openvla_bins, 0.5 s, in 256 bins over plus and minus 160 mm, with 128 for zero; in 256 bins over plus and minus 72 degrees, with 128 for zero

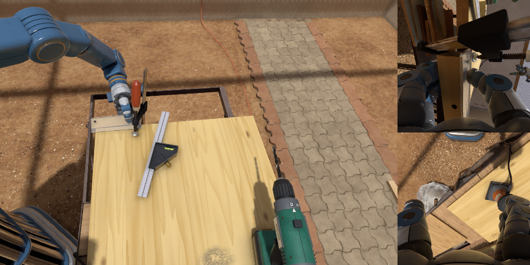R -285 302 242, -8 58 81, 58 -63 51, 115, tips 0 -72 116, 15 70 117, -15 70 117. L -230 -48 864, 33 90 -27, 18 -34 -92, 29, tips 0 14 115, 15 -38 117, -15 -38 117. Camera 1528, 8 -58 -81

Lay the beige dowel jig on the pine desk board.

128 128 128 128 128 128 255 128 128 128 128 128 128 128 128 128 124 113 116 128 128 128 30 128 126 126 128 131 127 128 130 127
